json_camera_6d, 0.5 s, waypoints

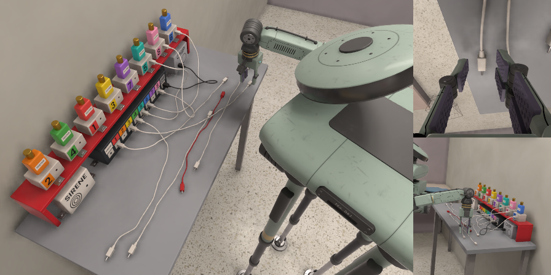R 180 -250 1245, 9 48 87, -82 -45 34, 37. Base. Camera 894, 0 -60 -80
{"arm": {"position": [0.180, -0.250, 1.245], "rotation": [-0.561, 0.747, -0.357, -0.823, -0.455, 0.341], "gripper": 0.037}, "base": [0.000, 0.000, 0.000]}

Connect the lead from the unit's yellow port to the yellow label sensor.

{"arm": {"position": [0.180, -0.236, 1.264], "rotation": [-0.553, 0.751, -0.361, -0.828, -0.448, 0.336], "gripper": 0.025}, "base": [0.000, 0.000, 0.000]}
